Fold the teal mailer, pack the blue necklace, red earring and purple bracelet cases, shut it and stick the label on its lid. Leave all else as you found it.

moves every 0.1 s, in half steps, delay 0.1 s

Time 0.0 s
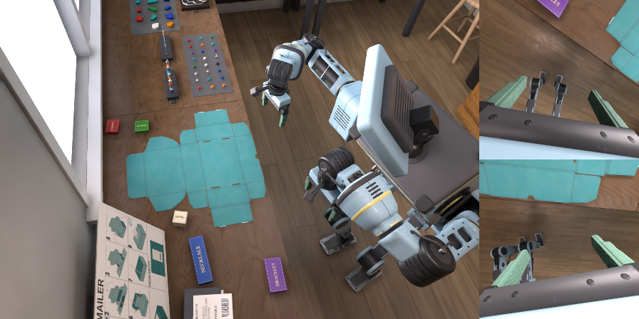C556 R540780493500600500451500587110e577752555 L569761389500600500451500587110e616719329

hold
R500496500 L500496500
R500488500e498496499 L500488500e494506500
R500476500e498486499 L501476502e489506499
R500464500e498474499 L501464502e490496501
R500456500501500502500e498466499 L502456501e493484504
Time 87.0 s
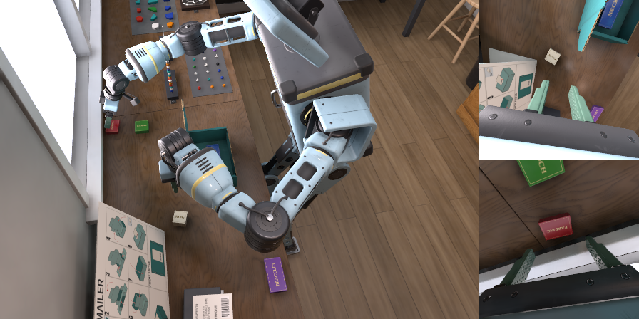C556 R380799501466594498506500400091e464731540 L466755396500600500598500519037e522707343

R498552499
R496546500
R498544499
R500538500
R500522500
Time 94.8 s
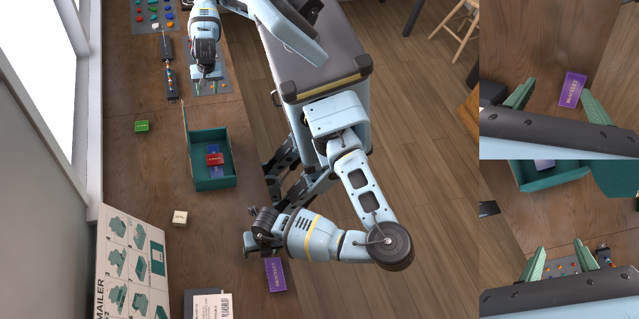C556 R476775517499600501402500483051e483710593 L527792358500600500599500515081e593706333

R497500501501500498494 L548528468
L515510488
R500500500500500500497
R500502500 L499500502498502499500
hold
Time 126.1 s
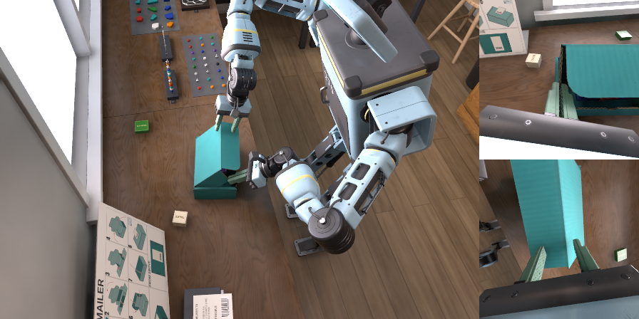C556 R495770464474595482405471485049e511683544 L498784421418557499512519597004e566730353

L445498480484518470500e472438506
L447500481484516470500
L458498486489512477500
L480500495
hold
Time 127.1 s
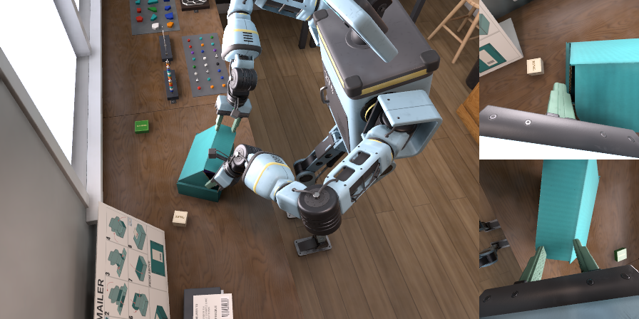C556 R495770464474595482406471485049e511683543 L481784416444583500539526588000e555711357

L458504517493526479500
L460506532498532486500
L463512544502534487500
L464516554502536487500
L468516560503536490500
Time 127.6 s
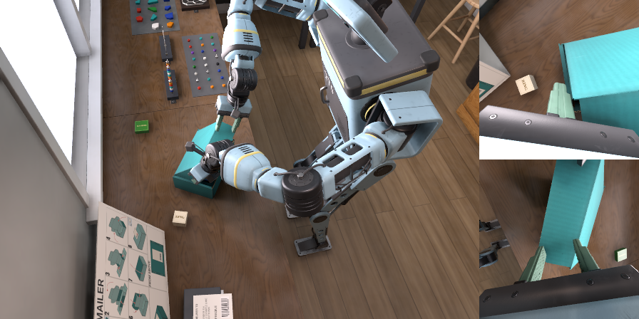C556 R495770464474595482405471485049e511683543 L470786424461591511566520573000e545708368

L470516561503536490500
L473520560501536489500
L474520561501536489500e468528569
L481522562501536489500e472530571
L487526563501536489500e477534573
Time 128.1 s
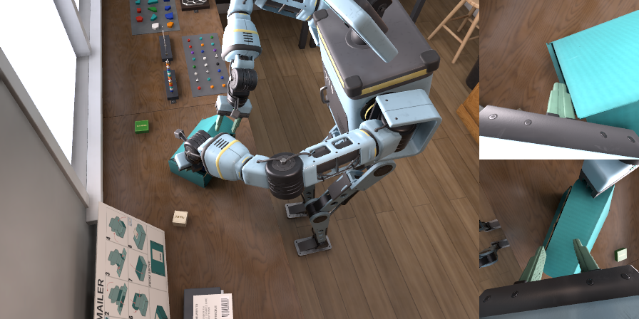C556 R495770464474595482406471485049e511683543 L462791440476594524588510547000e537715384

L498534564501536489500e480538577
L501532561501534489500
L510528552500528491500
L499500502500500500500
L496500498
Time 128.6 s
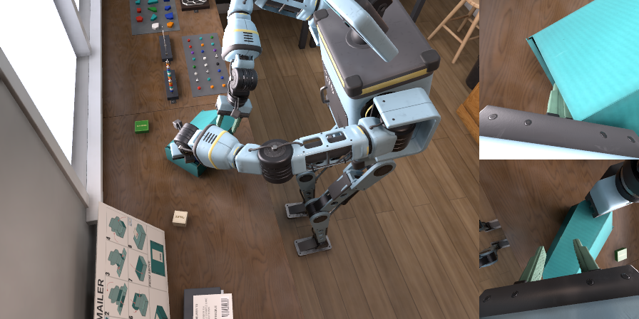C556 R496770464474595482406471485049e511683543 L461794451489595530597503526000e532722400

R498498499
hold
hold
hold
hold
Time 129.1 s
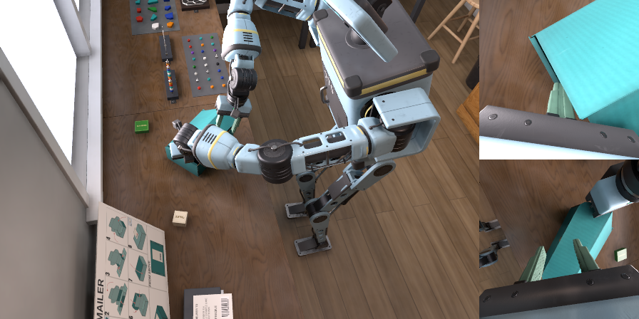C556 R495770464474595482405471485049e511683543 L461794451489595530597503525000e532722400

hold
R528498538497508496460 L486484469497502501540
R553496578494518495460 L475464438496506500540
R558496595492522494460 L486442433490516502540
R548500597493522492500e520494595 L507430445485524504530
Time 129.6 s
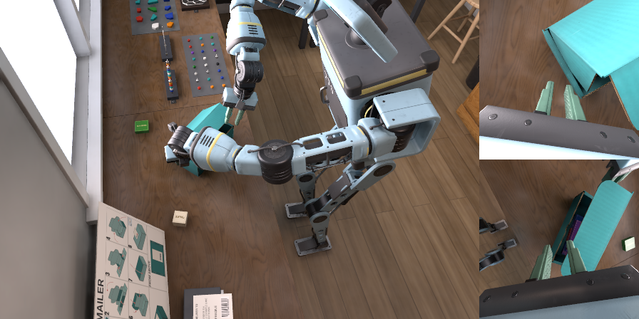C556 R502769474475595481404473494020e512681551 L458789443490595528597504522028e532720399

R525508599494522490500e526500600 L512422448483526503500
R501518601494522490500 L513428451483526503500
R476526598493522492500e534544608 L510458471488516501500
R457530592493522492500e538556604 L502486492
R446532587493522492500e542562595 L500500500
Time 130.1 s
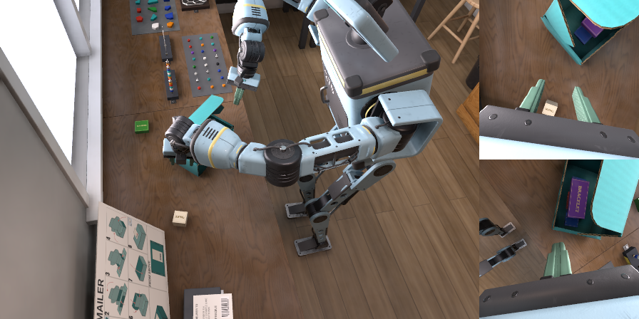C556 R504773501478595479403481516000e519685580 L461773432491598518600508502051e534709390

R442532581493522492500e542556577
R430536566493524492500
R415538541493524492500
R405538502493524492500
R404536473493522492500
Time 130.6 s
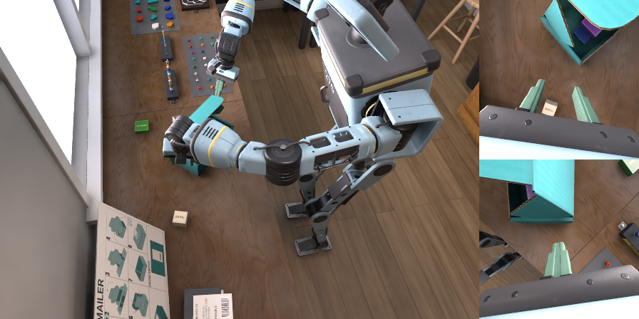C556 R484783518481595477408490538000e527698595 L460773432492598518600508502051e534708390

R405534458493522492500e449522428
R407534449494520495500e450524420
R414536440496516496500e454532413
R422536432496514496500e460540409
R435542423e466546403
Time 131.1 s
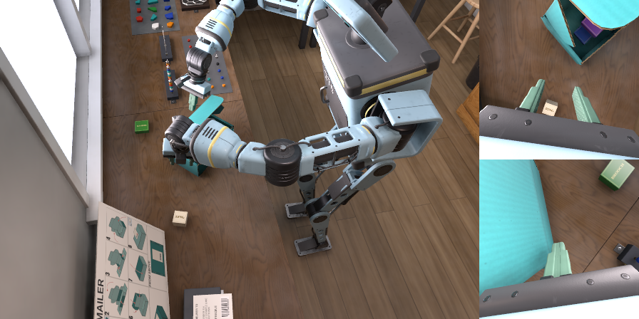C556 R460793506483595475416499554000e514706576 L460773432491598518600508502051e534708390

R448542421e474544403
R471526446499500502500
R491508478
hold
hold
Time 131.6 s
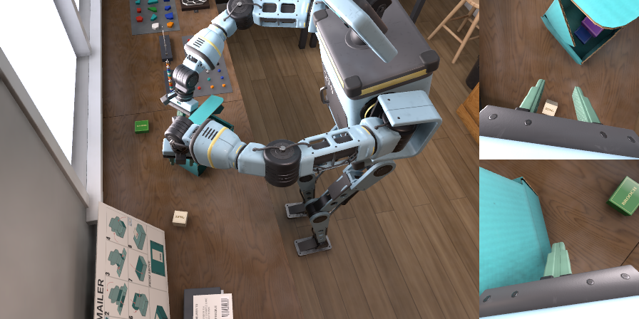C556 R451800493483595474417500556000e509715558 L460773432492598518600508502051e534709390

hold
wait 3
R501498498
hold
hold
hold
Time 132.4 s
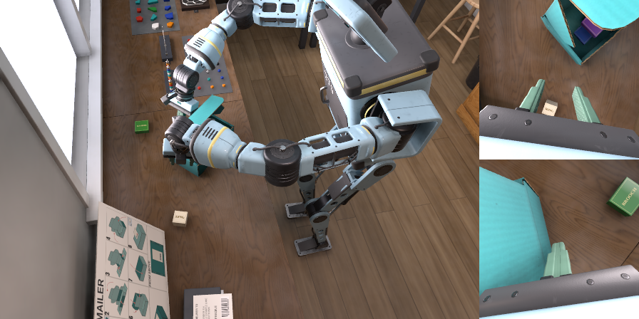C556 R451800493483595474417500556000e509714558 L460773432492598518600508502051e534709390

R505500498 L498460521500514504500e499474506
R512500495 L497420543502526510500e496454512
R514500494 L499402557501532512500
R513502495 L507418559501532512500
R512502495 L516434572501534512500
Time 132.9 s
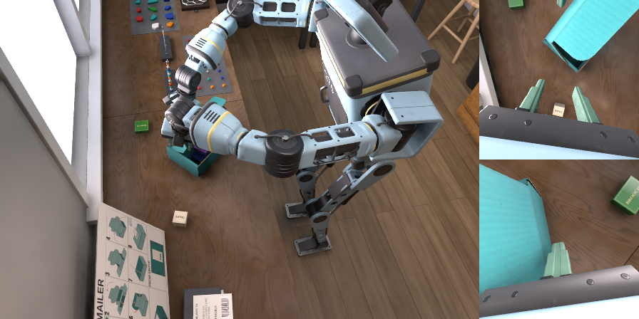C556 R453800491483595474417500556000e509714558 L460757442488597521597515483051e534701392

R510502494 L526456582501534512500
L540480591501532512500e497482514
L547496595501530512500e497486514
L549512595502532510500e494498521
L544518587502530510500
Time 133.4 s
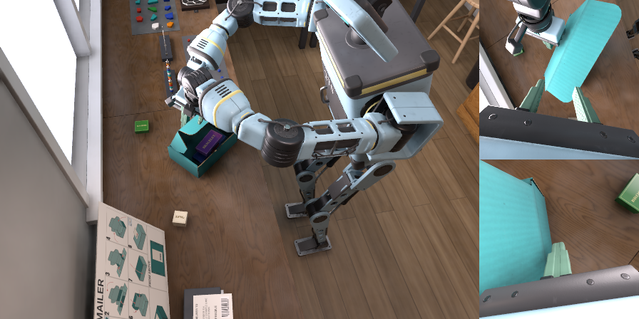C556 R455800490483595474417500556000e509713558 L470749465484595525586526455051e533695396

L527514554501518507500
hold
hold
hold
R500500500
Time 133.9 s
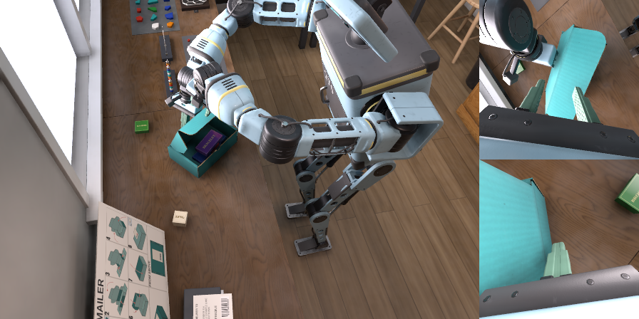C556 R455800490483595474417500556000e509713558 L475752474483595528579530446051e532696399

hold
L500500500
R502500501
hold
R499500502
hold
R500500500
L502504501496502494480
L504514497488504483500
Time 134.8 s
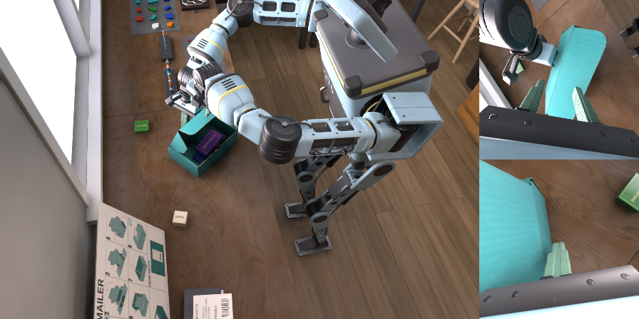C556 R455800491483595474417500556000e509713559 L475752474484595527579529446051e532696399

L504520496482508478500
L504522496481508475500
L506522496484508479500
L506524496486506482500
L504524497490504488500
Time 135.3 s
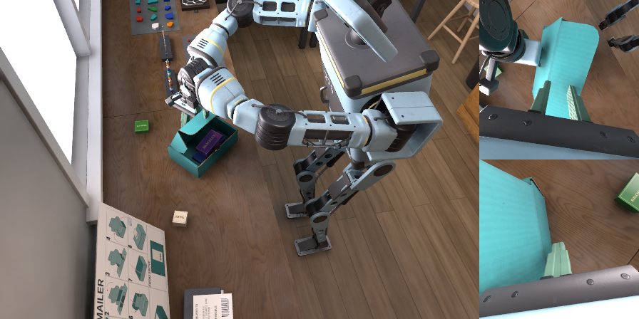C556 R455800491483595474417500556000e509713559 L476757473505599514578505438031e530699412

L501526498
L504524496
L512520488
L519520485
L521520484e503500466
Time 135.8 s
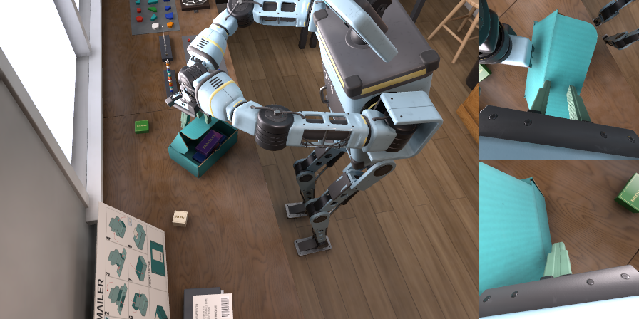C556 R455800491483595474417500556000e509713559 L478763472508599511578500437031e529703414

L522526482e504500469
L522528482
R503498499500504500500 L518522482
R512500499500508500500 L517524484
R519500498500510500500 L512518488
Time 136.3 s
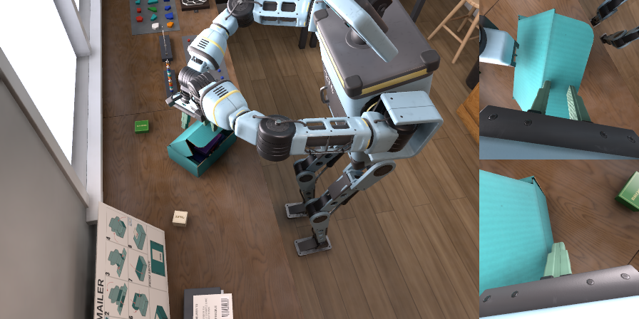C556 R456800491482595475418500558000e509713559 L483768467508599511578500437031e530703406

R519500498500510500500 L507510495
R513500500500508500500
hold
hold
hold
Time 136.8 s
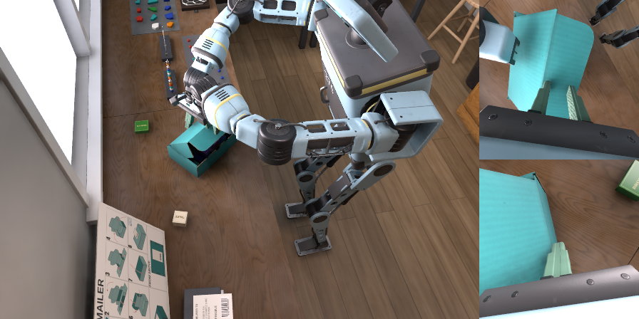C556 R459800490480595476422500563000e509711560 L485770466508599510578500437030e531704403

L496502509512500512510
L493500514522502524520
L493500519525504530500
L491506522524504528500
L489514526516502517500
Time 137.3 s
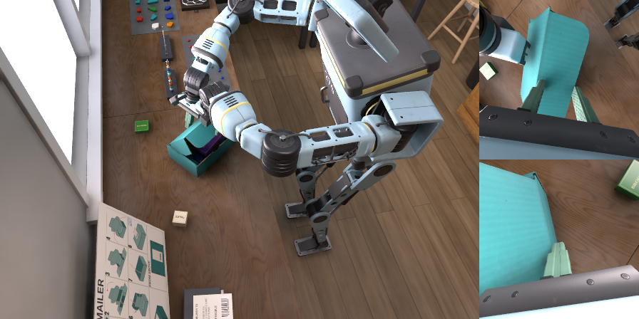C556 R459800491480595476422500563000e509711560 L483769467491597524575522438049e533704394

L489522526
L490530524503504499500
L491538522e493520523
L491546522e491522527
L489552522
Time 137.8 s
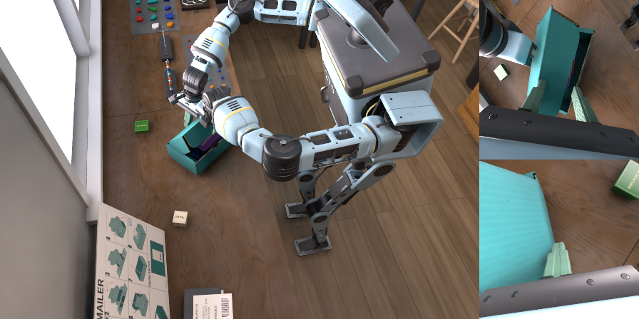C556 R457800492480595477423499563000e509711560 L481771470484594529574531440047e533706392

L491560522
L489562522
R512500484 L492552516
L498552508497502496500
L504560504501502498500
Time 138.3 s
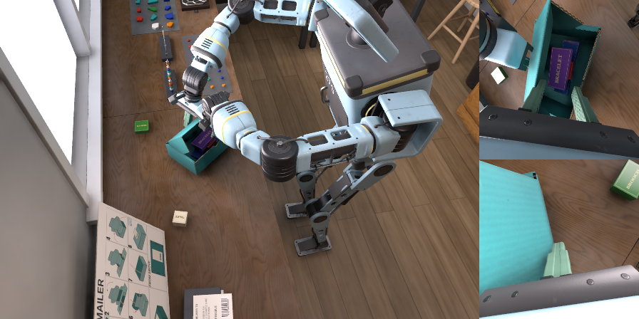C556 R457800493479595477423499564000e509711560 L479778472483594531573533440048e533710394

L504558504505502503500
L504526497512500512500
L510516494515500519500
L509512495512500512500e511506472
hold
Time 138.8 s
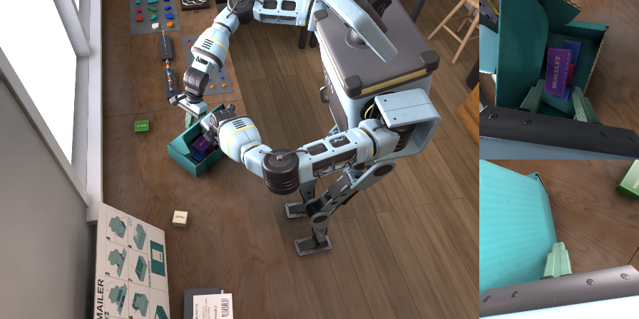C556 R459799490481595476422500563000e509711560 L481788471474589539569545443050e535718389

hold
L499500502
L501496498
L508472488
L516444477
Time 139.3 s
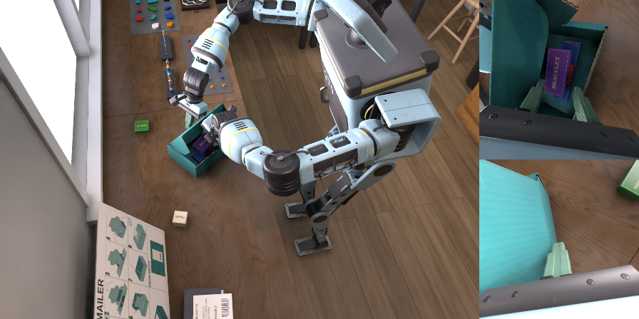C556 R459799490481595475422501563000e509711560 L482788470474588539569545443050e536717387

L520428469
L520426469
L513426473500500500500e516454468
L507430481497500496500e510454485
L494450495489500486500
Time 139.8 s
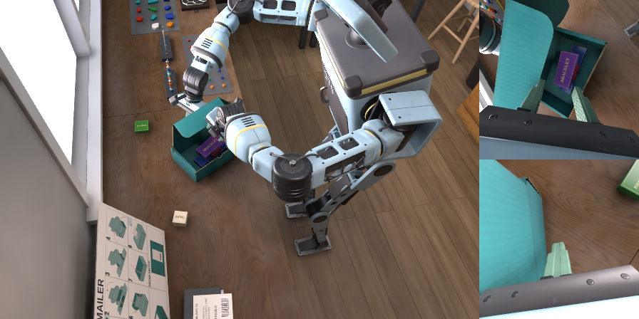C556 R459799490482595475422502563000e509711561 L487769463475589539569545442050e539707378

L482470509480500477500
L476480522476500472500
L471480528474500472505
L471484528476502472500
L473490531478502473500
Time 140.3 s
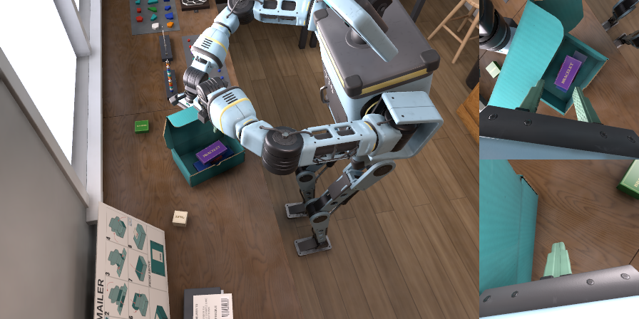C556 R459800491482595474422502563000e509712561 L482762466496598520575516436052e533700393

L478502531481502475500
L481514533484502479500
L489518532486504482500
hold
L507504526502506496500
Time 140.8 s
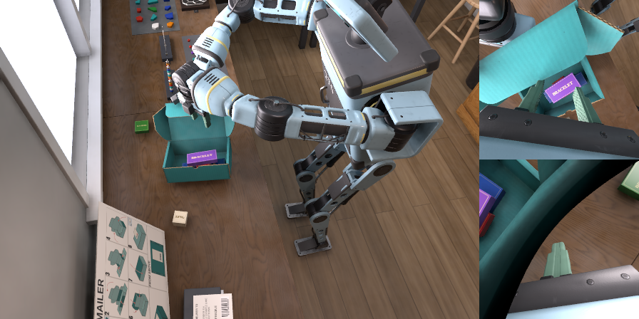C556 R459800492481594471421503561000e510712563 L475763469516599502576489436052e529703422

L507502521
hold
hold
R499504488 L508506520
R499508488 L509510518
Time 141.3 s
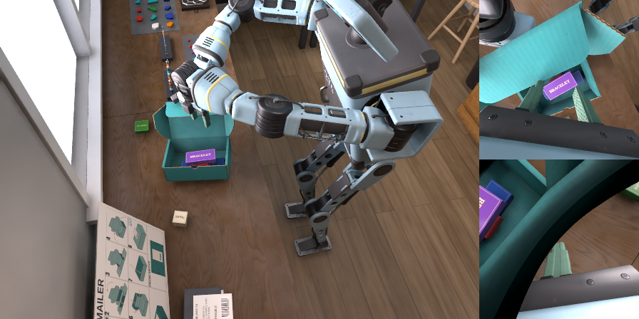C556 R459800492480593470421503561000e510712564 L475763469516599501576488436052e530703425

R499512488 L508514515
R500514491 L506514514
R500514491 L507512512
R499510493513506497500 L507510508
R499506493 L508508502
